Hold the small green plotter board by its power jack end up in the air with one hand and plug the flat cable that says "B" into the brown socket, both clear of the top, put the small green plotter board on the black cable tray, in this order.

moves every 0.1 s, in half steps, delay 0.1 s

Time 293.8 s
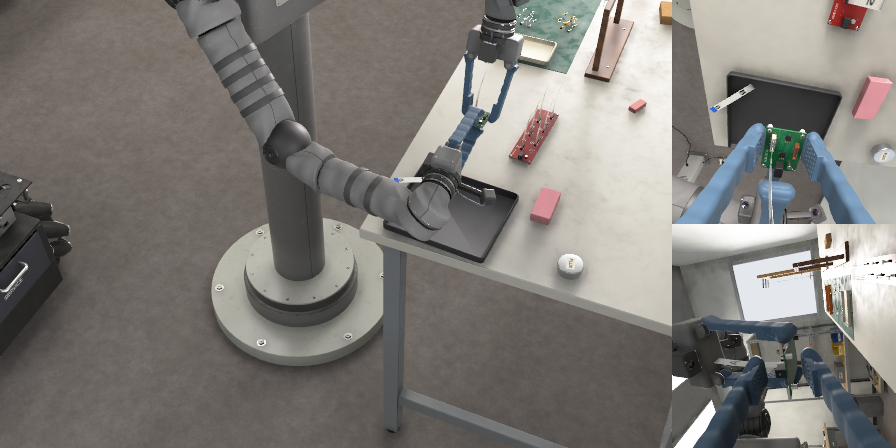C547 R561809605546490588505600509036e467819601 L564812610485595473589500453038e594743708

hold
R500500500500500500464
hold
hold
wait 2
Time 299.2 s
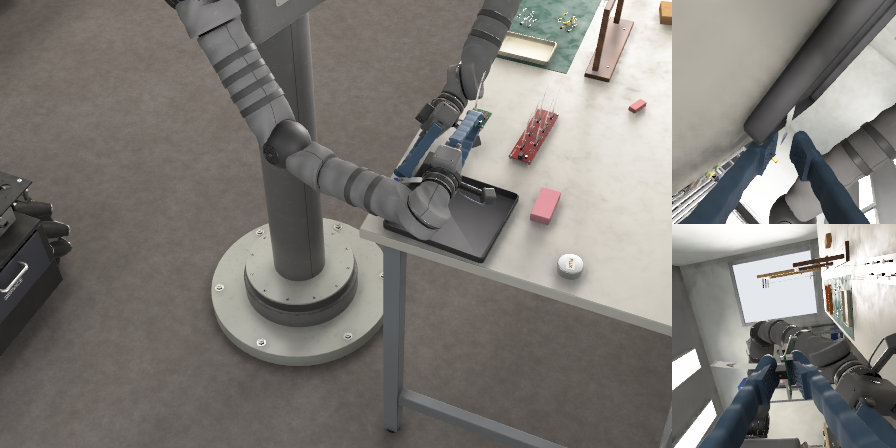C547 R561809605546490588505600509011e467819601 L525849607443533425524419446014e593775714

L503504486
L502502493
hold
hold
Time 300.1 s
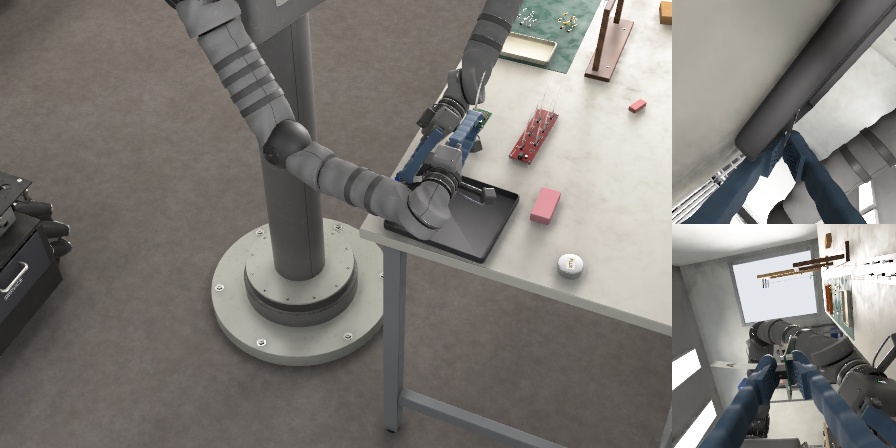C547 R561809605546490588505600509011e467819601 L526850605443533425524419447000e592775712

hold
hold
hold
R499502499499500501500 L500496500
R499504496 L497488500
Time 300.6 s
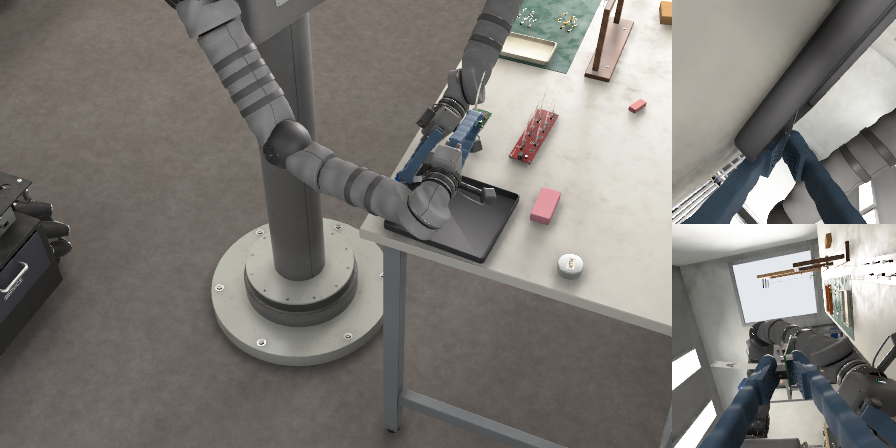C547 R561809605546490588505600509011e467819601 L526850605443533425524419447000e592775712

R499508493496502504500 L494472503
R497510491493502504500 L496456504499500499500
R496512490491502506500 L501442507497502494500
R495512489491502506500 L513436510493506487500
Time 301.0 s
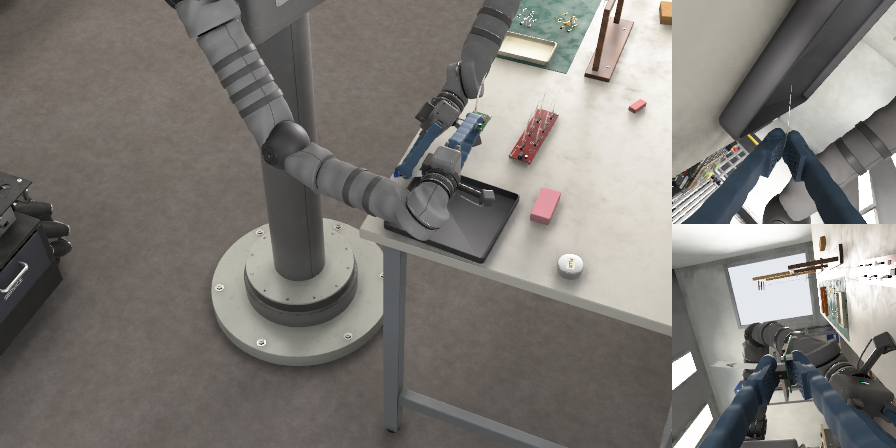C547 R561810604547493588503600507011e466819600 L525846605443533425524419447000e593774713

R495512489493502504500 L521436513488510481500
R496510490493502504500 L529442519483512474500
R497510491494502503500 L535450522481514471500
R497510491494502503500 L539454523481514469500
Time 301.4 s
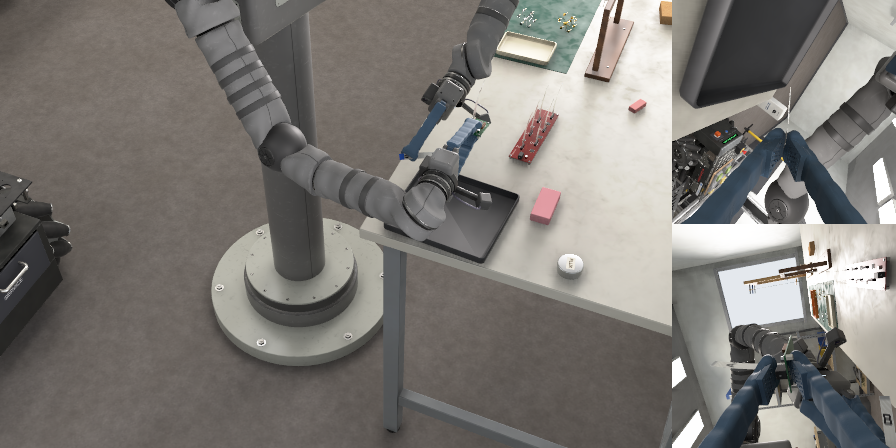C547 R560813602548499588500600501011e465819599 L529834608444534425511413452000e596765717

R496508493494502503500 L539460520479516467500
R496508493494500503500 L539462520479516467500
R496508493494500503500 L539462520478518466500
R497508491494500503500 L542462520476518464500
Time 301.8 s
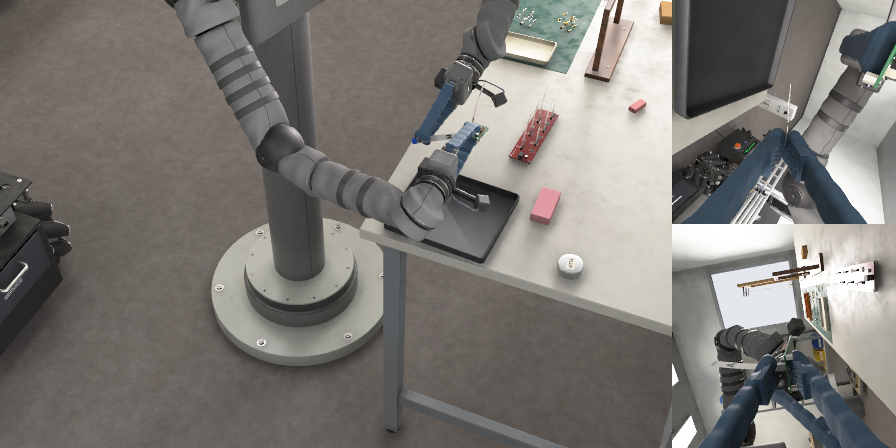C547 R559814601549503587498600498011e464818598 L536827612444536426489408463000e597755722

R497508491494502503500 L545458520475520460500
R496510490493502504500 L548456518472520457500
R496512490493502504500 L555452516468524450500
R495512489493502504500 L559452512464526443500
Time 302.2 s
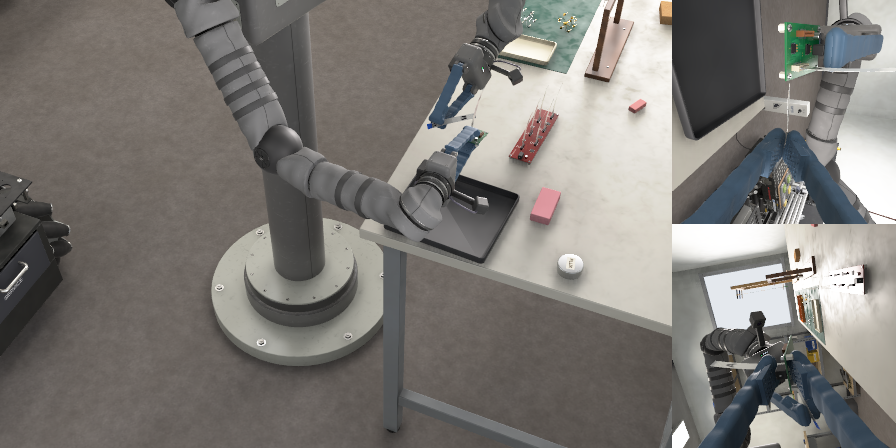C547 R559815600549506587497600495011e463818596 L543821615444538426467408478000e598745726

R497510491494502503500 L559454507461528440500
R497508491494502503500 L557458501461530437500
L554462492461530437500
R499502499499500501500 L553466485461528437500
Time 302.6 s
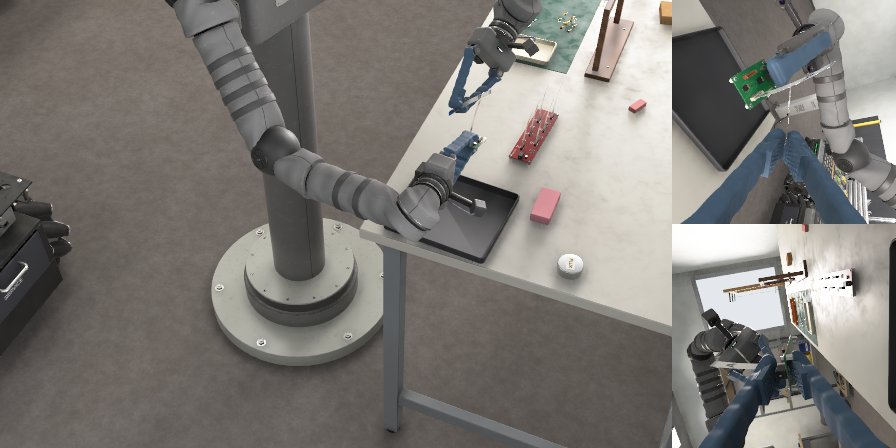C547 R558817598550511586495599491011e462818595 L554812617447541426432427508000e597737731

R500500500 L548472478460528439500
L546476472460528439500e497490494
L543480467461528440500e497492486
L537484464463526441500e496490479
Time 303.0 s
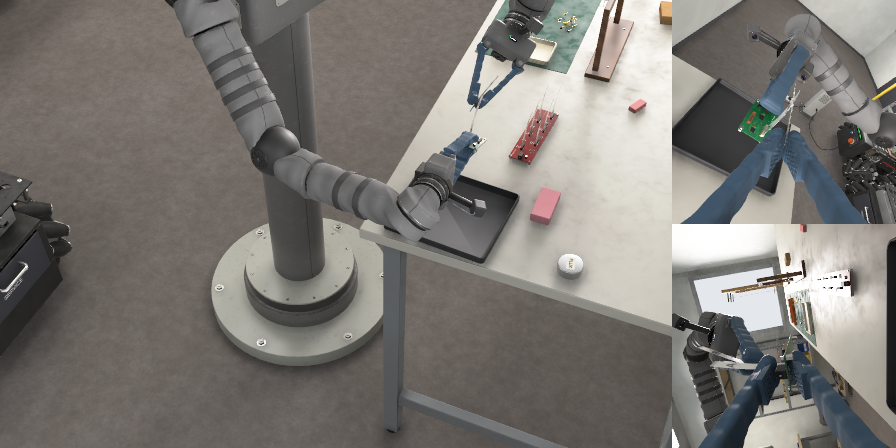C547 R558817598550511586494599490011e462817595 L562807613450543425415462535000e597734732

L529492464468522450500e498500477
L519500465474518461500e498506475
L505512468485510476500e498510469
L493522470492504489500e499516467
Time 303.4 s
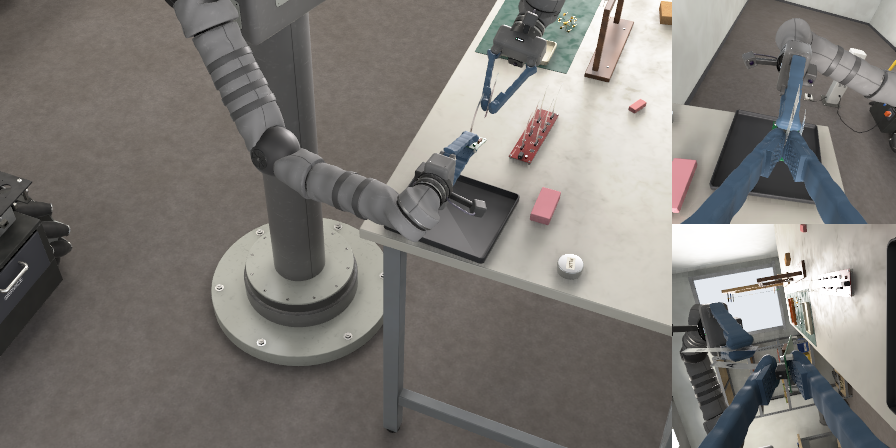C547 R558817598550511586494599490011e462817595 L567806607452544424414495551000e596733728

L485528473
L485528476499500499500
L489522480
L490516487
